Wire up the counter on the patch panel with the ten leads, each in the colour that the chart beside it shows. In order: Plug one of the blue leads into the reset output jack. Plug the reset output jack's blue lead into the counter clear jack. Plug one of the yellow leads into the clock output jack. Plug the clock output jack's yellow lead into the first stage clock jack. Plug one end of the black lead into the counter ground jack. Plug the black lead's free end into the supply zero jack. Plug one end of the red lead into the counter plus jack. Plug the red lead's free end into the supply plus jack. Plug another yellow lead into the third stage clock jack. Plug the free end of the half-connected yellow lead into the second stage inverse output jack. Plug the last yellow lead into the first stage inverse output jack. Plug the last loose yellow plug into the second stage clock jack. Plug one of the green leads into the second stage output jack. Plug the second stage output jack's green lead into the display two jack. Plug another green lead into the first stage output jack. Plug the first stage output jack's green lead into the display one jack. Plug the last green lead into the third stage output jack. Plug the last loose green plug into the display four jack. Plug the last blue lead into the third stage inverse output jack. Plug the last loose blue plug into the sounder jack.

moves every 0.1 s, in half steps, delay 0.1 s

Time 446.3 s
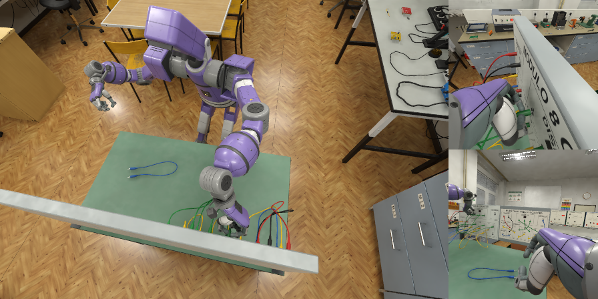C560 R355697425548575455482458411009t518530606i518565608m506543574r490540566e369723510 L496681276463582457407467515000t514465606i519444609m506455563r490457555e522650367

L501500502t500502500i500498500
L501500506t500503500i500498500
L503500512t500503500i500497500
L504500518t501505500i499494499m500501503r500501503
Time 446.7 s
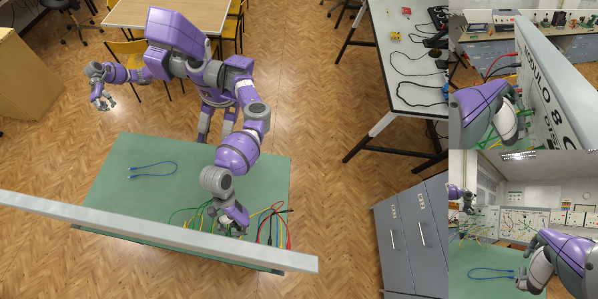C560 R355698425548575455482458411009t518530606i518565608m506543574r490540566e369723510 L496680277463582457407467515004t514467606i519442609m506455563r490457555e523650367

L505500520t502502500i499495499m500501507r500503506
L501502517t503500500i499497499m500501509r500503507
L499506512r500502506
Lm500500505r500500505
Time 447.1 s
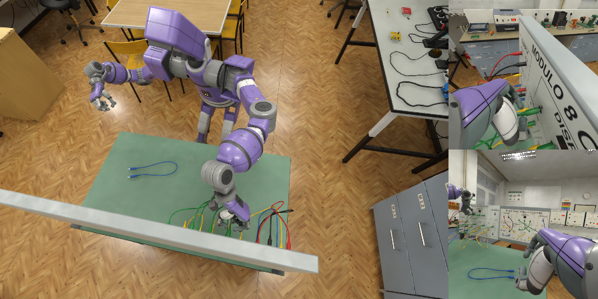C560 R355697425548575455482458411009t518530606i518565608m506543574r490540566e369723510 L497681281463582456407467515008t516470606i518437608m506457570r490460562e528650368

Lr500500503
hold
Lt501495500i501505500r500500501
hold
Li500505500
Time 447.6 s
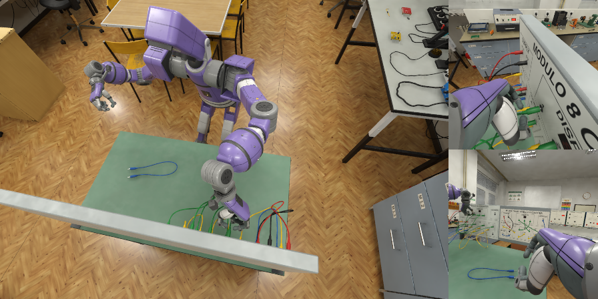C560 R355697425548575455482458411009t518530606i518565608m506543574r490540566e369723510 L497681281463582457407466515006t517468606i518438608m506457574r490460566e529650369

Li500505500
Li500505500
Lt500499501i501505500
Lt500498500i501505499
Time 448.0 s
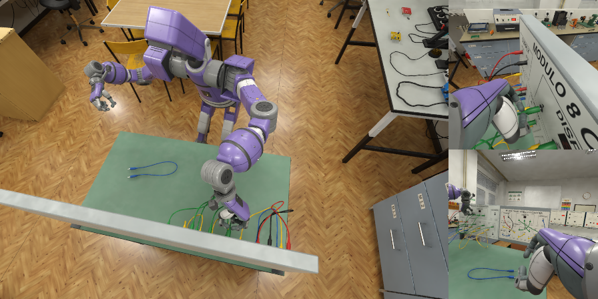C560 R355697425548575455482458411009t518530606i518565608m506543574r490540566e369723510 L497681281463582457407466515000t518464606i519444608m506457574r490460566e529650369

Lt500499499i501503498
Lt501492495i502509494m500500498r500500498
Lt502485491i503515490m500500497r500500497
L498500496t502483490i502516489m500500497
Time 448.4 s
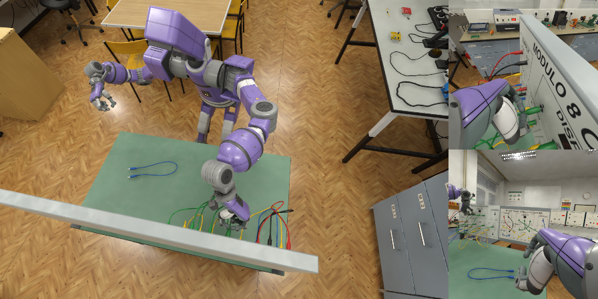C560 R355697425548575455482458411009t518530606i518565608m506543574r490540566e369723510 L497681281463582457407466515000t518464606i521447608m506457574r490460566e529650369

L497498488m500500497r500500497
L495500485t502485492i502515490m500500497r500500497
L495500480t503485491i503516489m500500497
L493502475t504484491i504516489m500500497r500500497
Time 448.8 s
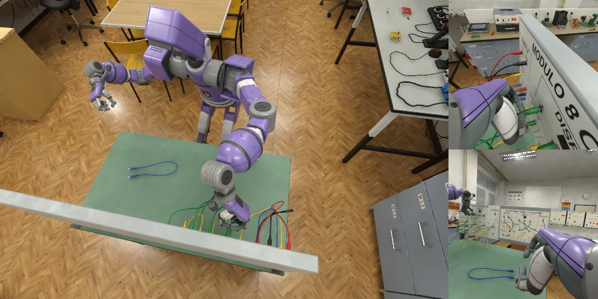C560 R355697426548575454482457411009t518530606i518565608m506543574r490540566e369723510 L497681281464583457407467514000t516462606i519447608m507457569r490460561e527650368

L491502471t504484490m500500497
L492500473m500500497r500499497
hold
Li504517489m500499498r500499498
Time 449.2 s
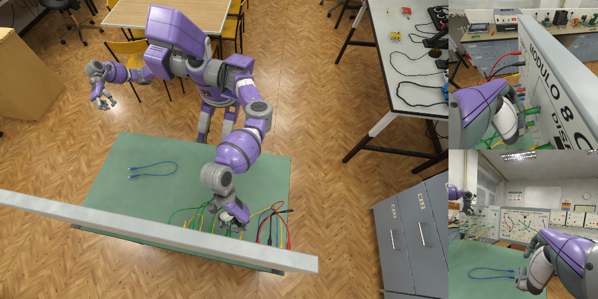C560 R355697426548575454482457411009t518530606i518565608m506543574r490540566e369723510 L496681280464583457407467514000t516462606i519447608m507457566r490459559e524651367

hold
hold
R489496492496508502500 L497500488500500500500t504486492i503514491r500499500
R482486486491518504500 L500500500t503494496i501505495m500500502r500500503
